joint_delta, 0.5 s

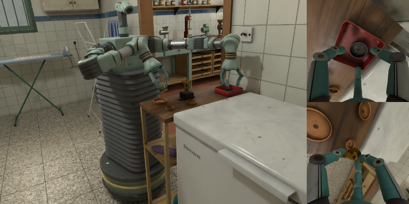R joints 86 43 -72 132 105 -119 142, 494 -162 124, 55 7 -83, 80 -34 50, 26, tips 0 -43 146, 8 6 147, -8 6 147. L joints 91 26 -84 54 -132 116 32, 647 246 59, 1 0 -100, 74 68 1, 70, tips 0 43 146, 37 -21 146, -37 -21 147. Torso joints 266. Base. Camera 1209 -944 430, -67 66 -34, 72 69 -6

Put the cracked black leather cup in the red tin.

R500500500500500500500485t500507499i485496492m516496492 L496547531740467433545505t500502500i502498500m499499500 B500500500
